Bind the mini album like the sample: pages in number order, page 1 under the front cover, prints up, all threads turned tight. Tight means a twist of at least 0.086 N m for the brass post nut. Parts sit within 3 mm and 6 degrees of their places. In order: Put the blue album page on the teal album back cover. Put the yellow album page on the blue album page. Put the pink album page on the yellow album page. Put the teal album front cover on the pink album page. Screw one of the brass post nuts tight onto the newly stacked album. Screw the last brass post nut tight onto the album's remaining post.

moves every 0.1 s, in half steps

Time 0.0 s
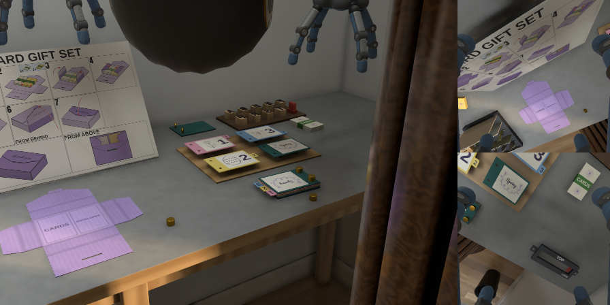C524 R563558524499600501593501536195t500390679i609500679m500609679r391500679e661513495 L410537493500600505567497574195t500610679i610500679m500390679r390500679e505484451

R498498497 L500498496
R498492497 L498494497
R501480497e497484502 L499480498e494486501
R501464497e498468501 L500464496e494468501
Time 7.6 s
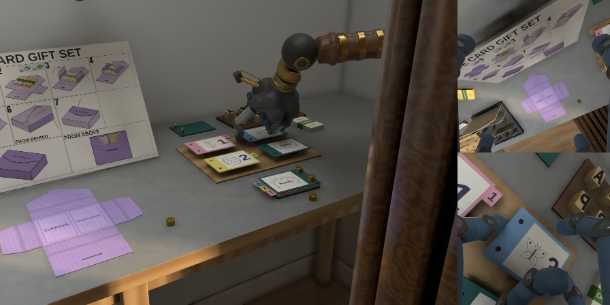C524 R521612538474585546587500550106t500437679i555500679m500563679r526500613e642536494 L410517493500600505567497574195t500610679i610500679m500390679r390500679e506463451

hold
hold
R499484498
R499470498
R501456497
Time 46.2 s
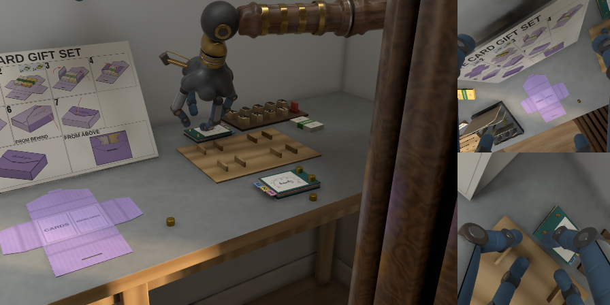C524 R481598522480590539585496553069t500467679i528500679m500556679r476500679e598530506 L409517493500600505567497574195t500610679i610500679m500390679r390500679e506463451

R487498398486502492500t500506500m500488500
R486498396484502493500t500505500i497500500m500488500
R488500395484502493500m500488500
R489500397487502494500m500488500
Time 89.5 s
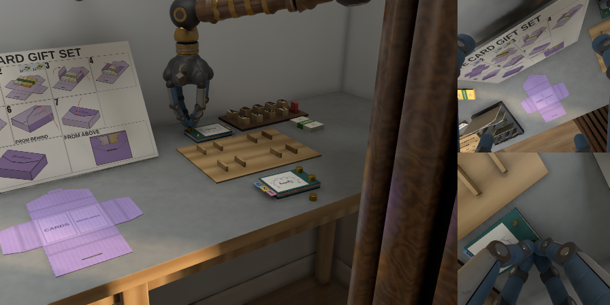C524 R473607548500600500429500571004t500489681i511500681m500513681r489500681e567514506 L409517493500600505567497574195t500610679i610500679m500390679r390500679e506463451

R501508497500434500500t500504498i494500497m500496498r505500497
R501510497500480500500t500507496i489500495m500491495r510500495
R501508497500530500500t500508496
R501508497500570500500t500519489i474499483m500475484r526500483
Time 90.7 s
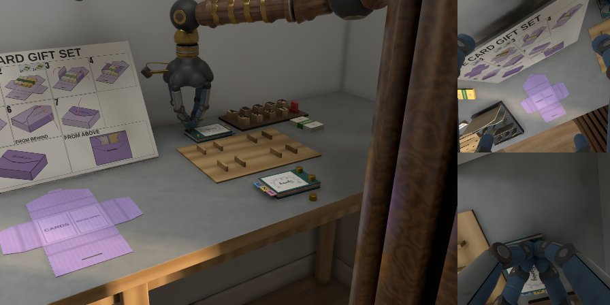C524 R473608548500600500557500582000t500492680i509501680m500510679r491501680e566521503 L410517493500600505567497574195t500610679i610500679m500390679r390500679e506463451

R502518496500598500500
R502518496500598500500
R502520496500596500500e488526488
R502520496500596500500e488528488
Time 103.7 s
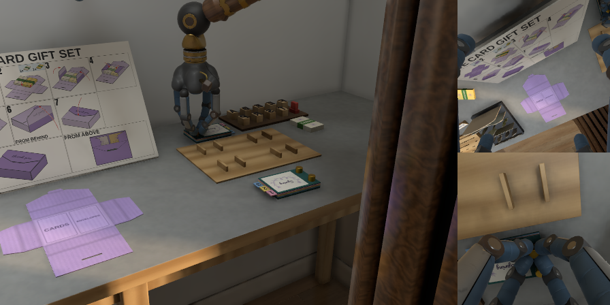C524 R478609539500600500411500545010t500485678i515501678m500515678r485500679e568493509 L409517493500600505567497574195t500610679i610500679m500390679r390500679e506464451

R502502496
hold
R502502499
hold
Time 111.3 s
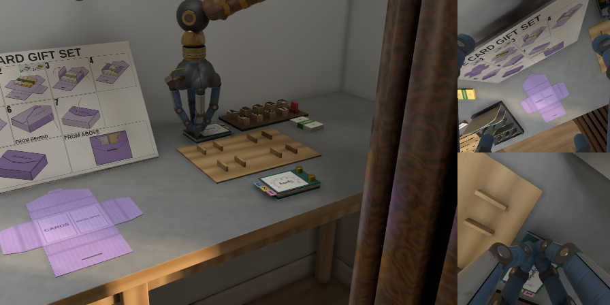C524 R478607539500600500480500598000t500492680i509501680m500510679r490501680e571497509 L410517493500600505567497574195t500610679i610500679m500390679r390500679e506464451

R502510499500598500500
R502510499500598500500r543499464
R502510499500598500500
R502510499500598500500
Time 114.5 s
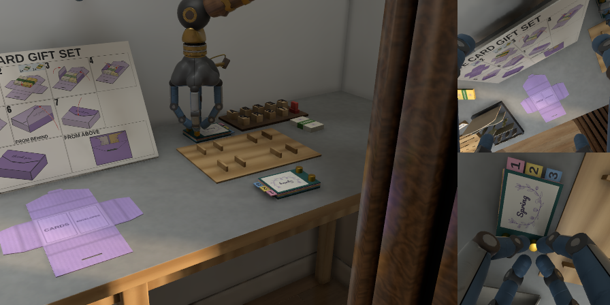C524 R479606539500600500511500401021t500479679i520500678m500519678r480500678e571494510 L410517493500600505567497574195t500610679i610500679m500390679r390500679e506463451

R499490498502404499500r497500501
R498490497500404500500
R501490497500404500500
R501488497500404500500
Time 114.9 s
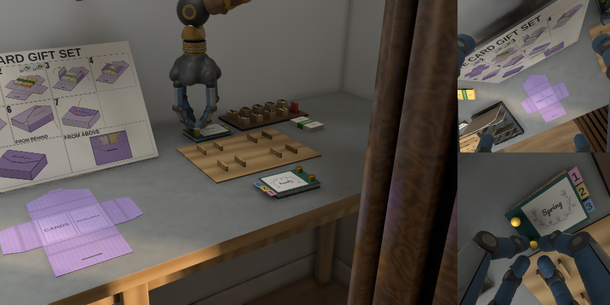C524 R479604539500600500575500433023t500479679i521500679m500521679r479500679e572495510 L409517493500600505567497574195t500610679i610500679m500390679r390500679e506463451

R499486498500404500500
R501488497500404500500
R501490497500404500500
R501492497500404500500
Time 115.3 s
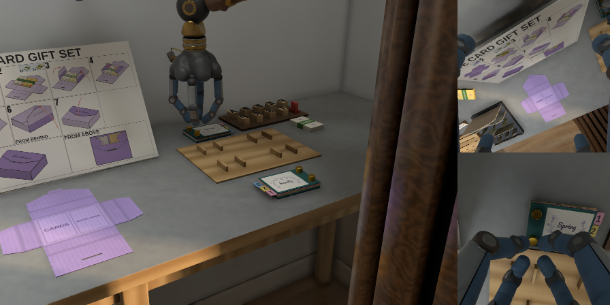C524 R479602539500600500600500501023t500479679i521500679m500521679r479500679e573494510 L410517493500600505567497574195t500610679i610500679m500390679r390500679e506463451

R498492497500404500500
R498494497500426500500
R501498497500466500500
R501500497500492500500
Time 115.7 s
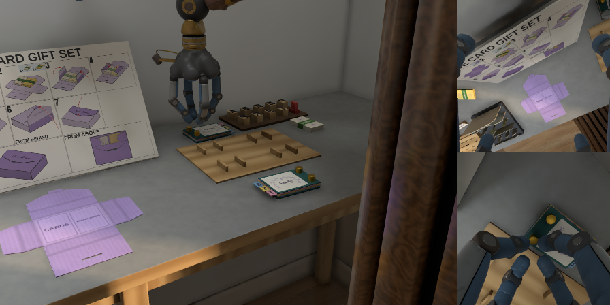C524 R478601539500600500591500542023t500479679i521500679m500521679r479500679e573495510 L409517493500600505567497574195t500610679i610500679m500390679r390500679e506463451

R501498497
hold
R501502497500480500500t500506500i496500500m500495500r505500500
R499508498500442500500
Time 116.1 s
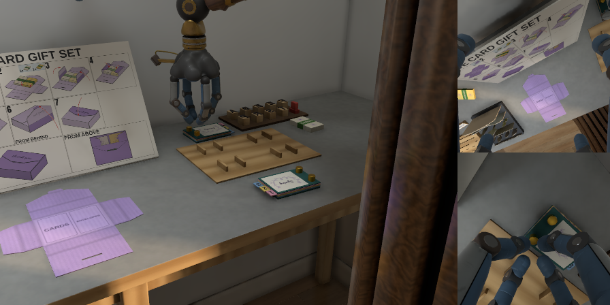C524 R479602539500600500585500553018t500482679i520500679m500519679r481500679e573495510 L409517493500600505567497574195t500610679i610500679m500390679r390500679e506463451

R499512498500414500500t500506500i495500500m500495500r505500500
R499512498500406500500t500506500i495500500m500494500r506500500
R499510498500406500500t500506500i495500500m500494500r506500500
R501510497500406500500t500506500i495500500m500494500r506500500
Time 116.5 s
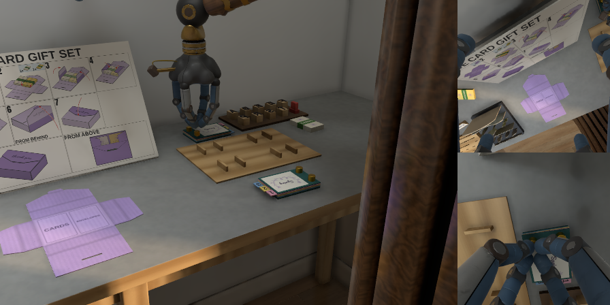C524 R478604539500600500530500595005t500489680i515500679m500513680r487500680e572498510 L409517493500600505567497574195t500610679i610500679m500390679r390500679e506463451

R501510497500406500500t500506499i495500500m500494499r507500499
R501508497501406502500t500505499i494500500m500493499r507500499
R498506497501406502500i493500499r507500498
R501508497502424499500t500505497i495500497m500494497r507500496
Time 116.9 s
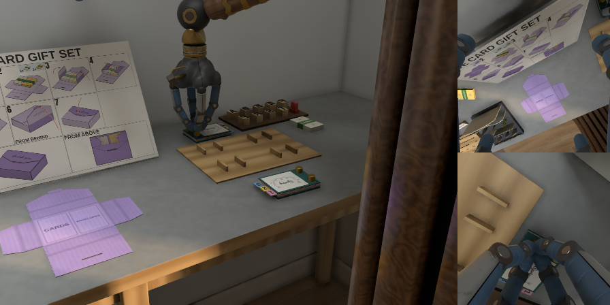C524 R478607539500600500461500592002t500490681i513500681m500511681r488500682e573500510 L410517493500600505567497574195t500610679i610500679m500390679r390500679e506463451

R501510497t500507496i492500495m500492495r509500495
R499510498500514500500m500492495r510500495
R499508498500558500500t500515492i480500489m500479488r522500488
R499510498500586500500t500520488i473499483m500472482r529499482
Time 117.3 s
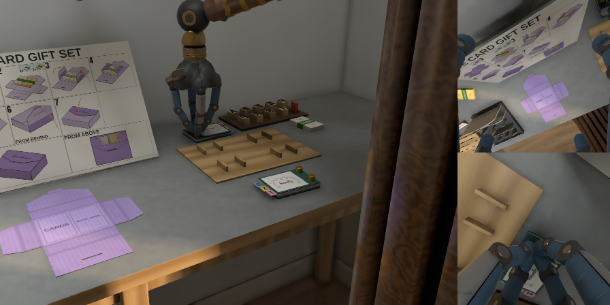C524 R478608539500600500479500598000t500492680i512501680m500510680r489501681e572501509 L410517493500600505567497574195t500610679i610500679m500390679r390500679e506463451

R499510498500596500500t500517490i477499486m500476485r525499484
R499510498500598500500m500476485r525499484
R499510498502598499500t500517490i476499485m500475484r526499483
R499510498503598501500t500518489i475499484m500474483r528499482
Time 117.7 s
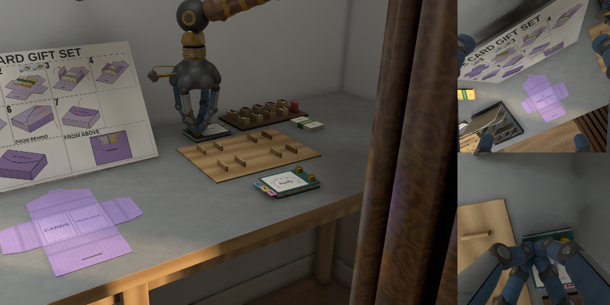C524 R478608539501600500549500587000t500492680i511501680m500510680r489501681e571500509 L410517493500600505567497574195t500610679i610500679m500390679r390500679e506464451

R500510500501598502500t500519488i474499483m500473482r529499481
R500510500500598500500t500520488i473499482m500471481r530499480
R500510500500598500500t500520487i472499481m500470480r531499479
R500510500502598499500t500521487i471499480m500469479r532499478
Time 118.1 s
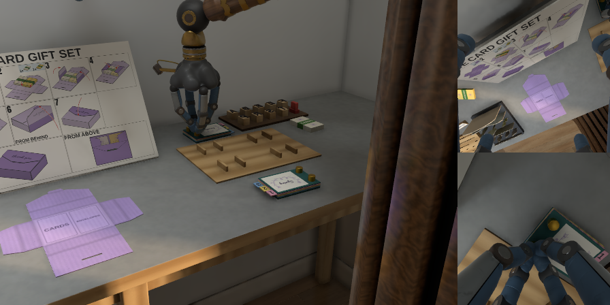C524 R478608539500600500595500532000t500492680i511501680m500510680r489501681e571500509 L409517493500600505567497574195t500610679i610500679m500390679r390500679e506464451

R500510500502598499500t500522486i470499479m500468478r533499477
R500510500503598501500t500522485i469499478m500467477r534499476
R500510500501598502500t500523485i468499477m500467476r534499475
R500510500500598500500t500524484i467499476m500465475r536499474
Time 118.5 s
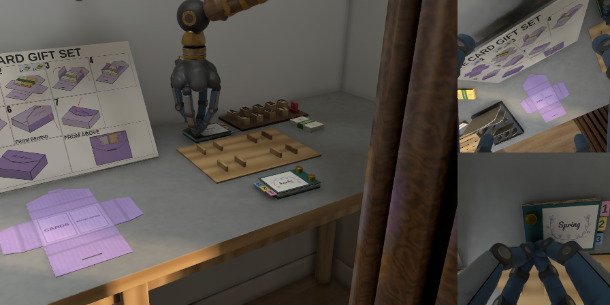C524 R478608539500600500592500461000t500493679i511501680m500510680r490501681e571499509 L410517493500600505567497574195t500610679i610500679m500390679r390500679e506464451

R500510500500598500500i466499475m500464474r537499473
R500510500502598499500t500525483i465499474m500463473r538499472
R502510499502598499500t500526482i464499473m500463471r538499471
R502510499500598500500i463499471m500462470r539499469
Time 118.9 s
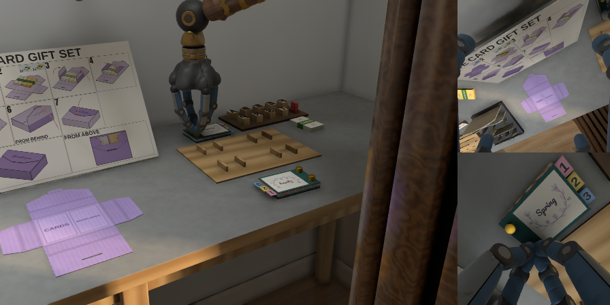C524 R478608539500600500544500410000t500493679i511501680m500510680r490501681e570498509 L409517493500600505567497574195t500610679i610500679m500390679r390500679e506463451

R502510499500598500500t500527481i462499471m500461469r540499469
R502510499500598500500t500528480i461499469m500460468r541499467
R502510499502596499500t500528479i460499468m500459467r542499466
R502510499502596499500t500529479i460499467m500458466r543499465
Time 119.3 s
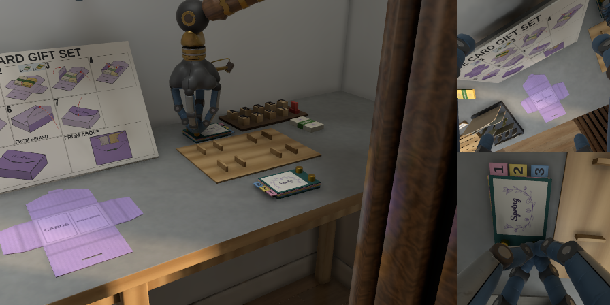C524 R478608539500600500474500404000t500493679i511501680m500509680r490501680e570497509 L410517493500600505567497574195t500610679i610500679m500390679r390500679e506463451

R502510499500598500500t500530478i459499466m500458465r544499464
R502510499500598500500i458499465m500457464r544499463
R502510499500598500500t500530477m500456463r545499462
R502510499500598500500
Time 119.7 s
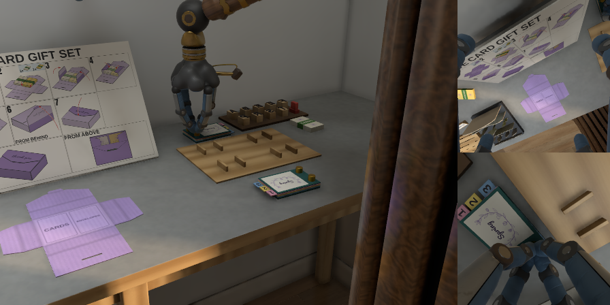C524 R478608539500600500416500445000t500493679i511501679m500509680r490501680e570495509 L409517493500600505567497574195t500610679i610500679m500390679r390500679e506463451

R502510499500598500500
R503510498500596500500t500531477
R502510496500568500500
R501510497500530500500
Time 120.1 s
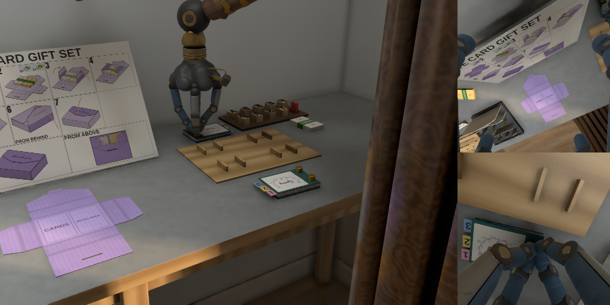C524 R478608539499600500400499499000t500493679i511501679m500509680r490501680e569494509 L409517493500600505567497574195t500610679i610500679m500390679r390500679e506463451

hold
hold
R501502497499500498500t500530478i459499466m500458465r543499464
R501494497499492498500t500517487i473499479m500472478r529499478
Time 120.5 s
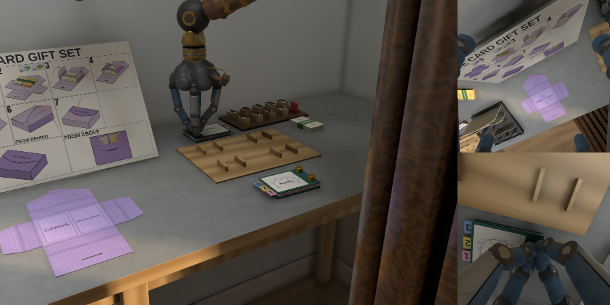C524 R478608539500600500400500498000t500493679i511501679m500509680r490501680e569494509 L409517493500600505567497574195t500610679i610500679m500390679r390500679e506463451

R501490497500458500500t500494499i496499494m500497493r504499493
R501488497500424500500t500487500i510499499m500511499r490499498
R502490496502408499500t500487501i510500500m500512500r490500499
R501492495502404499500t500491501
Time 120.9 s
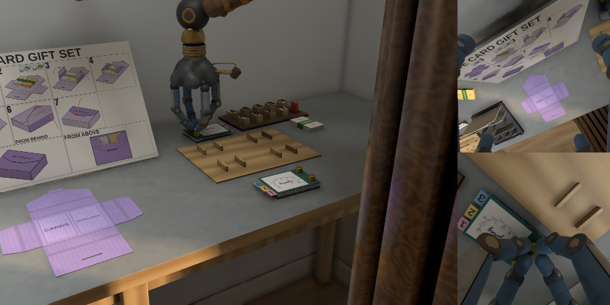C524 R478606539500600500417500445019t500480679i519500678m500518678r482500678e570494509 L410517493500600505567497574195t500610679i610500679m500390679r390500679e506463451

R501492497500404500500
R499494498500404500500r498500501
R499494498500404500500
R501492497500404500500
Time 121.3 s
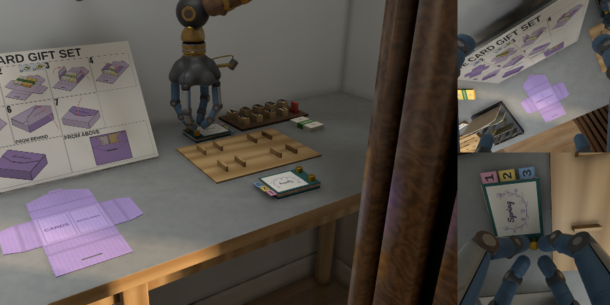C524 R478605539500600500475500403023t500479679i521500678m500521679r479500679e571494510 L409517494500600505567497574195t500610679i610500679m500390679r390500679e506463451

R501492497500404500500
R501492497500404500500
R499492498500404500500
R499490498500404500500
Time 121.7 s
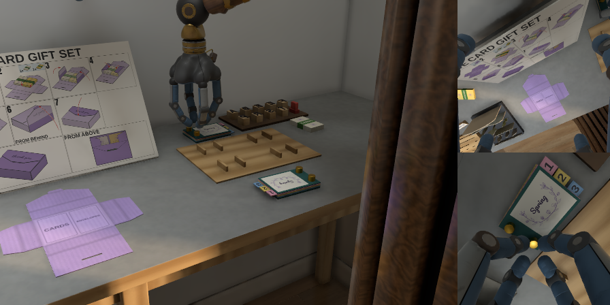C524 R478603539500600500547500411023t500479679i521500678m500521679r479500679e572495510 L410517493500600505567497574195t500610679i610500679m500390679r390500679e506463451

R500490496500404500500
R500490496500404500500
R501492497500404500500
R501494497500404500500
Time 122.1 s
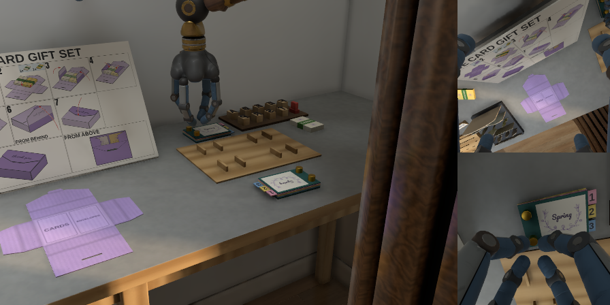C524 R478602539500600500594500465023t500479679i521500678m500521679r479500679e572495510 L409517493500600505567497574195t500610679i610500679m500390679r390500679e506463451

R501494497500404500500
R499494498500406500500
R499496498500406500500
R501496497500416500500
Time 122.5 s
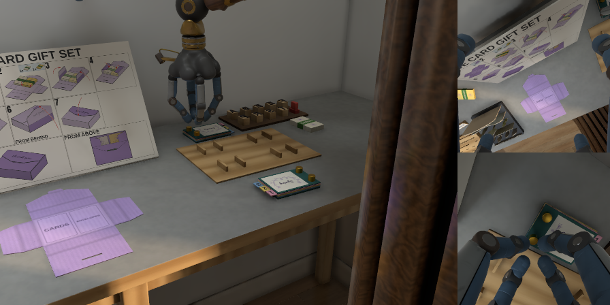C524 R478601539500600500594500535023t500479679i521500678m500521679r479500679e573495510 L409517493500600505567497574195t500610679i610500679m500390679r390500679e506463451

R501498497500452500500
R501498497
hold
hold
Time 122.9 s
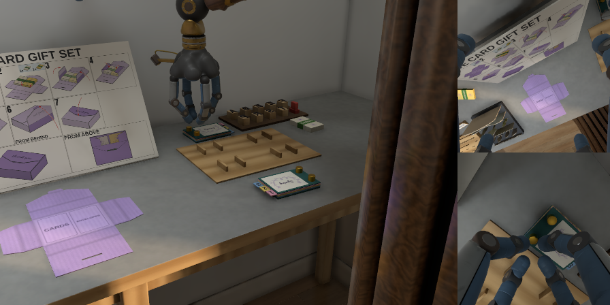C524 R478601539500600500588500547023t500479679i521500678m500521679r479500679e573496510 L409517493500600505567497574195t500610679i610500679m500390679r390500679e506463451

R499504498500460500500t500504500i497500500m500497500r504500500
R499510498500420500500t500505500i496500500m500496500r505500500
R499514498500406500500t500505500i496500500m500496500r506500500
R499512498500406500500t500505500i495500500m500495500r506500500
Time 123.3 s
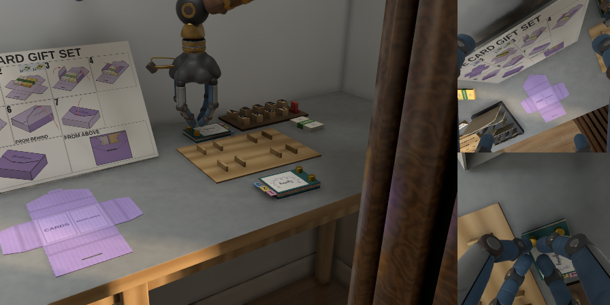C524 R478604539500600500549500587014t500484679i518500679m500518679r484500679e573498510 L409517493500600505567497574195t500610679i610500679m500390679r390500679e506463451

R501510497500406500500t500505500i495500500m500495500r506500500
R500510496500406500500t500506500i495500500m500495500r506500499
R500510496500406500500t500506500i495500500m500495500r507500499
R501508497500406500500t500506499i495500500m500495500r507500499
